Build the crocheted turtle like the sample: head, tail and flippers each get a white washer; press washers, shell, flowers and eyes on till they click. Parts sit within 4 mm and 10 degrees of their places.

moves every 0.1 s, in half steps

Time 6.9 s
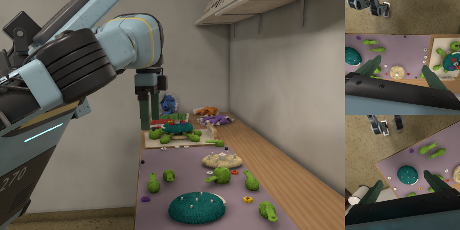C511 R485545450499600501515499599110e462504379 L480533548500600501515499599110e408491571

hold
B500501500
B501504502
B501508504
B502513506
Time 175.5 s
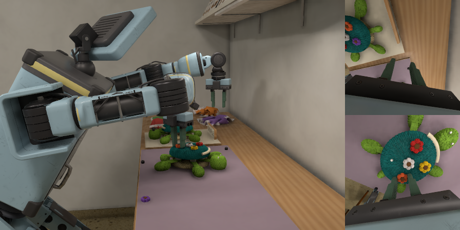C511 R504587540500600500574500433028e497529464 L553566620500600500592500460039e477525623

R500514500
hold
hold
hold
R500502500500500500500
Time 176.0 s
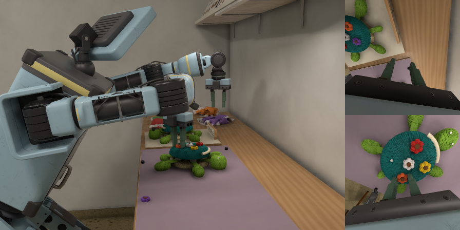C511 R504587540500600500574500433028e497530464 L553566620500600500592500460039e477525623

R500494500
R500492500
hold
hold
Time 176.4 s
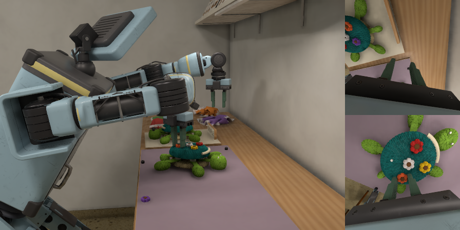C511 R504587540500600500574500433028e497529464 L553566620500600500592500460039e477525623

hold
hold
R500500500
R500502500
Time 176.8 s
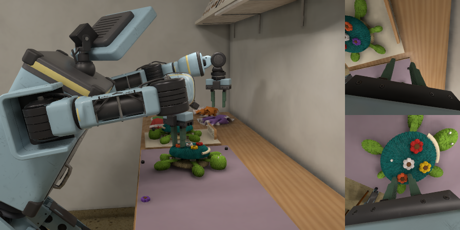C511 R504587540500600500574500433028e497529464 L553566620500600500592500460039e477525623

R500502500
R500502500500500500510
hold
hold
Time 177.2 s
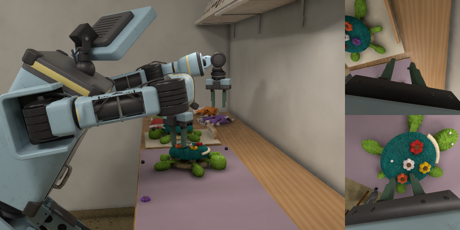C511 R504587540500600500574500433038e497529464 L553566620500600500592500460039e477525623

hold
R500500500
R500490500
R498478496500502500500
R494470474500516500500
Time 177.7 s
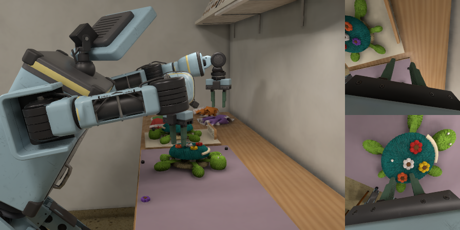C511 R504585540500600500574500433038e497528464 L553566620500600500592500460039e477525623

R486470446500532500500
R479480419500550500500e495478420
R473492399500564500503e488478398
R469498390500568500500
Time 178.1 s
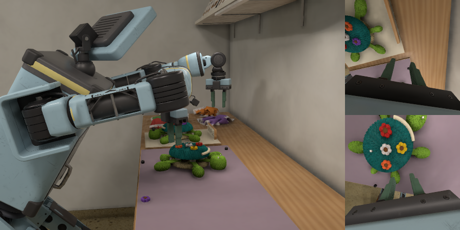C511 R499581524501600500546500411038e496524447 L553566620500600500592500460039e477525623

R468500388501570502504
R468500388501570502500
R470500388499570503505
R470504388498570501500e447496392
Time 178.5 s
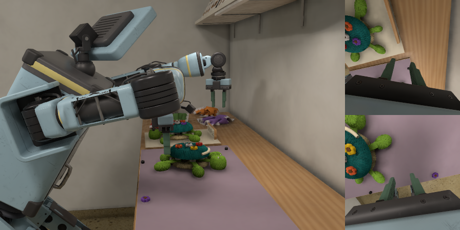C511 R492580500501600501496501400043e489523423 L553566620500600500592500460039e477525623

R470508388498570501500e438500397
R470524392498566501500e434516397
R472542402501560502500e432528411
R479560428501544502500
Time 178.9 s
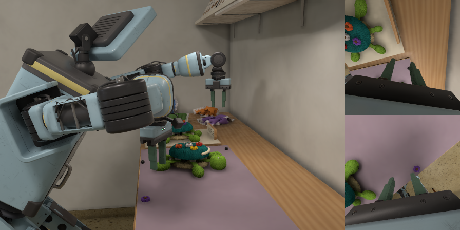C511 R486586477500600501449501414043e475526401 L553565620500600500592500460039e477525623

R487566457498528501500
R494554480
R499534494500504500500
R499516498
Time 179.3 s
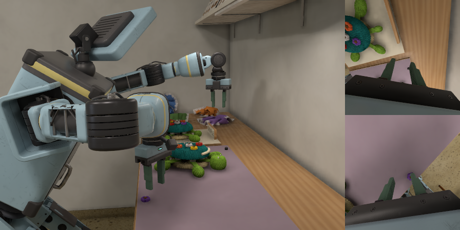C511 R484597471500600500438500422043e471532396 L553566620500600500592500460039e477525623

hold
hold
hold
B496499500
B487498500
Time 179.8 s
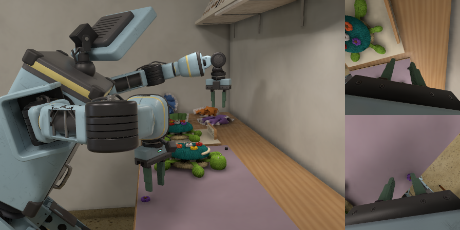C511 R484598471500600500438500422043e470533396 L553566620500600500592500460039e477525623

B479496500
B480496500
B489498500
hold
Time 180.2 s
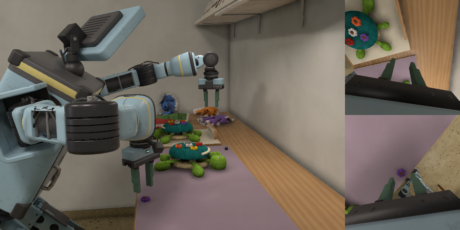C511 R475597468501600500438501422043e463533394 L544565617501600500592499460039e469525621

hold
hold
hold
hold
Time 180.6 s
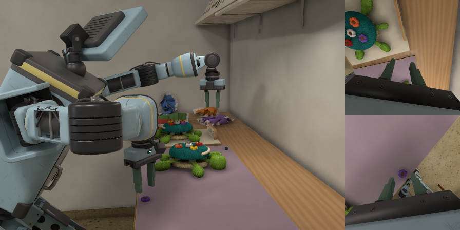C511 R477598469500600500438500422043e464533394 L546566618500600500592500460039e470525621

hold
hold
R500510500
R498520501
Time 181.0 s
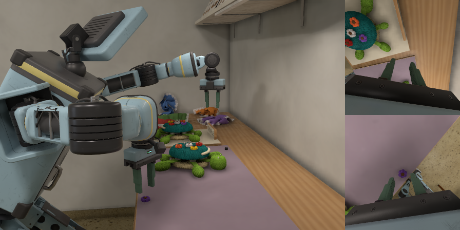C511 R477598469500600500438500422043e464533394 L546566618500600500592500460039e470525621

R499530503
R499534503
R500528500
R500518500500500500460
